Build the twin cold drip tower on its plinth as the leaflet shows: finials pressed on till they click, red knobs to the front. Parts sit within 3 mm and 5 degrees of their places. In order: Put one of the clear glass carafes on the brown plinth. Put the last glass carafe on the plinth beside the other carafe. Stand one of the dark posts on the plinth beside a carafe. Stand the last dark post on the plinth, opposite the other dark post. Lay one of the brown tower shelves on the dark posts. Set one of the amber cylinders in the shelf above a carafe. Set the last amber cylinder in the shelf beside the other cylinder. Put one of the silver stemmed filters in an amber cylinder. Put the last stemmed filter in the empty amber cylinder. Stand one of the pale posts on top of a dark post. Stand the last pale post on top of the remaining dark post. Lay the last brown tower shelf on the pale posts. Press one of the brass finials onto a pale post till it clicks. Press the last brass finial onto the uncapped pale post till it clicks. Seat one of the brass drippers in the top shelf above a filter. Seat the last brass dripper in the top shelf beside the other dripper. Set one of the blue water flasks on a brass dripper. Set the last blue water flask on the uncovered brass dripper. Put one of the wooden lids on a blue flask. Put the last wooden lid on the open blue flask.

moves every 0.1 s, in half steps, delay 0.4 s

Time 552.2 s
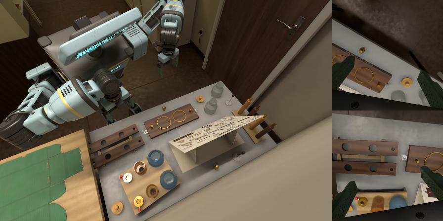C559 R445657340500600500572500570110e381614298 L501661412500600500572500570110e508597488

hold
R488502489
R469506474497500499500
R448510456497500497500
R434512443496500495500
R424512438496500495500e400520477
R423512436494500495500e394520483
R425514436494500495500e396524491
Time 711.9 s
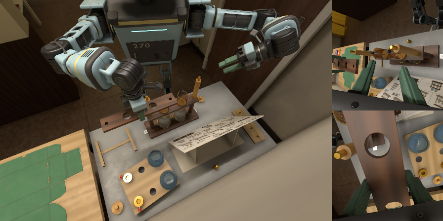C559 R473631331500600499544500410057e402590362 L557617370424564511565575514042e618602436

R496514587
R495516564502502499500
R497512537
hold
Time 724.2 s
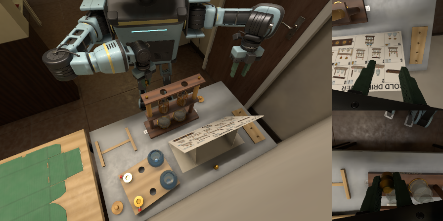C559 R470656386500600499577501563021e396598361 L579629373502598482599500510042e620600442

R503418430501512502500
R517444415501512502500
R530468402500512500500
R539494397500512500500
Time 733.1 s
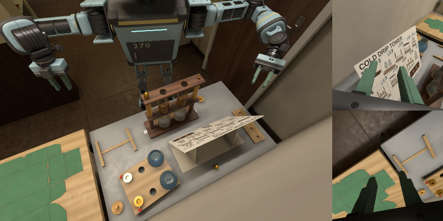C559 R388630355501599483600500509038e336600418 L600631359453542422416507554036e621606479

B492534472
B492535472
B493534474
B494530477
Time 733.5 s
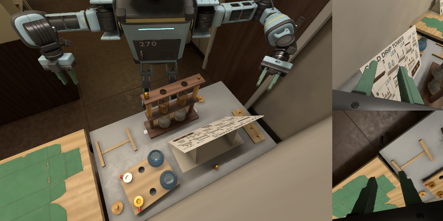C559 R394630365500599483600500503038e346600432 L606631355448542425420507559036e634606473

B494526480
B495521483
B496515487
B498508493
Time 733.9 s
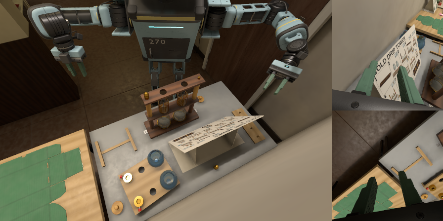C559 R401630376499599483600500494038e358600446 L611631350442542430425507566036e649606464

hold
B500501500
B500501499
B499503498
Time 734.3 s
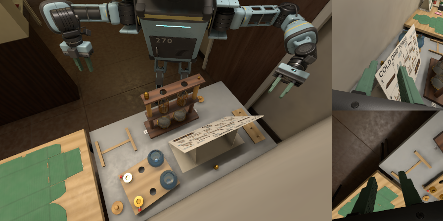C559 R405630383498599483599501490038e364600453 L614631346439542433428507569036e655606460

B499504497
B499505496
B499505496
B498506495
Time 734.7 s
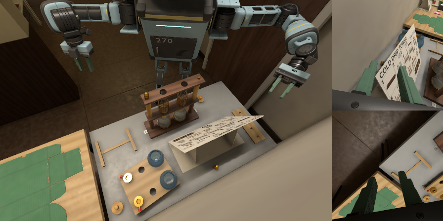C559 R404630383498599483599500490038e365600454 L613631346439542433428507569036e656606459

B498507495
B498508494
B498508494
R499500498 B498508493
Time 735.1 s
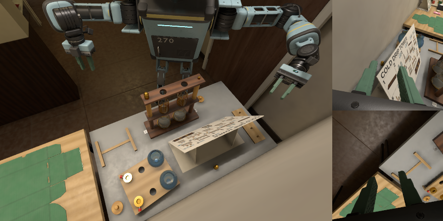C559 R406630384498599483599500488038e367600456 L614631345438542434429507570036e658606458

B498509493
B498510493
B498510492
B498510492
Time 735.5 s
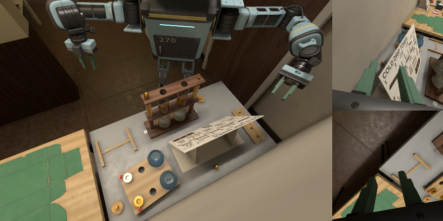C559 R408630387497599483599500487038e370600459 L616631344437542435430507571036e661606456

B498510492
B497510492
B497511491
B497511491
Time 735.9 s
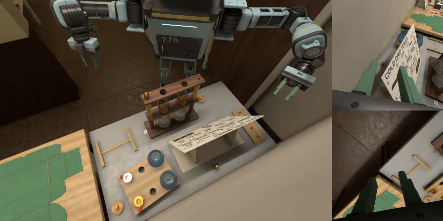C559 R410630389497599483599500484038e374600463 L617631342435542436432507573036e665606453

B498511492
B498510492
B498510492
B498509493
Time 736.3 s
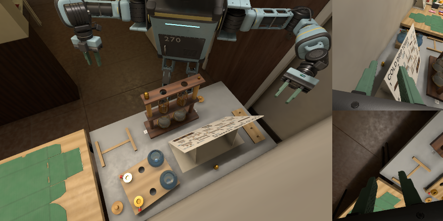C559 R412630393497599483598500482038e379600467 L618631340434542438434507575036e669606449

B498509493
B498509493
B498508493
B498507494
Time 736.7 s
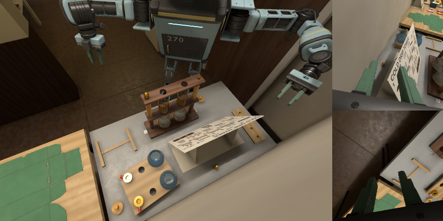C559 R415630396496599483598500480038e383600470 L619631338432542439436507576036e673606446

B498507495
B498506496
B499505496
B499505496
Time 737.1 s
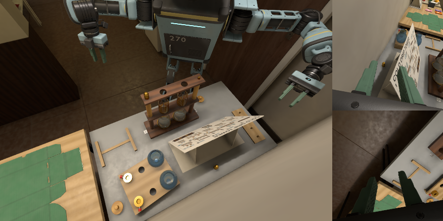C559 R417630398496599484597500478038e387600473 L620631336431542441437507578036e676606443

B499504497
B499503498
hold
hold
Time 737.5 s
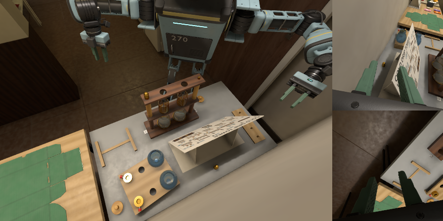C559 R419630400496599484597500476038e389600475 L621631335430542442438507578036e678606442

hold
hold
hold
hold
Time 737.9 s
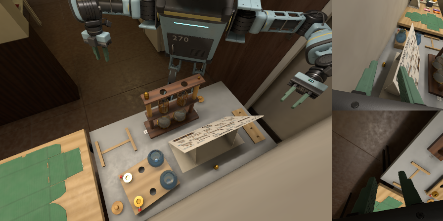C559 R420630400495599484597500476038e390600476 L622631335430542442439507579036e679606441

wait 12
R500502500 L500502500
R500510500e499514496 L500510500e499498498
R500522500502500499500e498532492 L500524500502500499500e499502498
R500534500e496546489 L500534500e497512497
R499540498e497556490 L499540498e497522499
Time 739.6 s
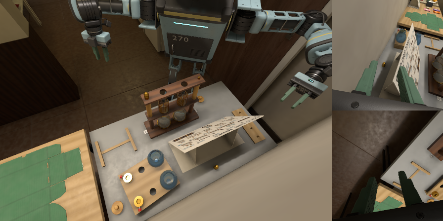C559 R420630400496599484597500476038e390600476 L621631335430542442439507579036e679606441

R498546501e496558493 L498548501e497526497
R500548500e497554497 L500546500e497524499
R500540500e498546494 L500538500e497524499
R500536500e498542494 L500536500e497526499
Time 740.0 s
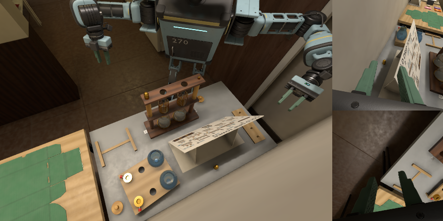C559 R420637400496599485597500476038e389609474 L621639334430543443439506579036e678609441

R500534500e498542494 L500534500e497526499
R500534500e498540494 L500534500e497526499
R500536500e498540494 L500534500e497528499
R500538500e499542496 L500538500e497530499
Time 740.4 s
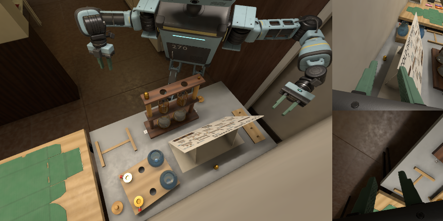C559 R420646400496599484597500476038e389620473 L621648335430543442439506579036e678614441

R500538500e499542496 L500538500e497530499
R500540500e499542496 L500540500e497530499
R500540500e499542498 L500540500e497530499
R500540500e499542496 L500540500e497532499
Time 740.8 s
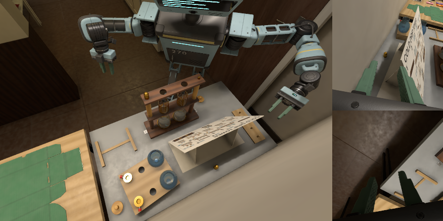C559 R420654400496599484597500476038e388629473 L621656335430543442439506579036e677620440

R500542500e499544498 L500540500e497532499
R500538500e499542496 L500538500e497532499
R500540500501500502500e499542498 L500538500e497532499
R500536500e499538498 L500536500e497528499
